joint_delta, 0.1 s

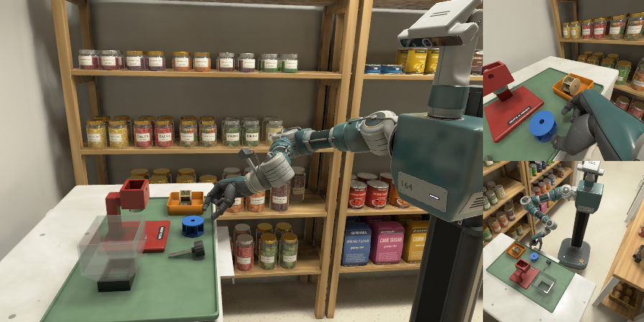R joints 50 65 -62 129 17 -98 150, 530 -287 59, 69 10 -72, 15 -99 0, 27, tips 15 18 125, 15 75 126, 6 43 74, -10 40 66, -21 39 59. Torso joints 626. Base. Camera 776 532 470, -36 -88 -30, -93 38 2

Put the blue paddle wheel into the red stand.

R485487491474476526506499t500500500i500500500m500500499l500500500 B500500500
